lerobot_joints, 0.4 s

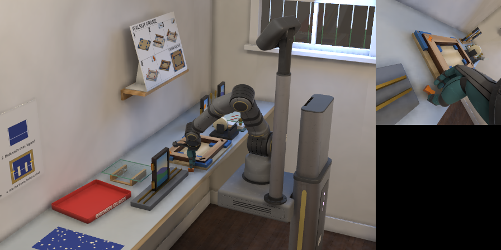R joints -85 29 -75 134 -6 34 87, 382 1 34, -4 9 -99, 36 -93 -10, 25, tips 13 21 105, 18 58 105, 4 59 105. Torso joints 484. Base. Camera -590 2002 1102, 41 -83 -37, -90 -44 0
{"j1.pos": -85.2, "j2.pos": 28.7, "j3.pos": -74.8, "j4.pos": 133.9, "j5.pos": -5.8, "j6.pos": 33.6, "j7.pos": 86.9, "grip.pos": 31, "thumb_x.pos": 12.5, "thumb_y.pos": 20.8, "thumb_z.pos": 104.7, "index_x.pos": 17.6, "index_y.pos": 58.2, "index_z.pos": 105.3, "middle_x.pos": 3.6, "middle_y.pos": 58.5, "middle_z.pos": 105.1, "t1.pos": 484.2, "forward.pos": 0.0, "left.pos": 0.0, "turn_left.pos": 0.0}

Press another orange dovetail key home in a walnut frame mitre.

{"j1.pos": -79.7, "j2.pos": 30.8, "j3.pos": -69.0, "j4.pos": 133.9, "j5.pos": -3.7, "j6.pos": 29.9, "j7.pos": 86.0, "grip.pos": 11, "thumb_x.pos": 12.6, "thumb_y.pos": 29.9, "thumb_z.pos": 104.7, "index_x.pos": 17.6, "index_y.pos": 49.6, "index_z.pos": 105.4, "middle_x.pos": 3.6, "middle_y.pos": 50.1, "middle_z.pos": 105.2, "t1.pos": 484.2, "forward.pos": -0.1, "left.pos": 0.2, "turn_left.pos": 0.0}
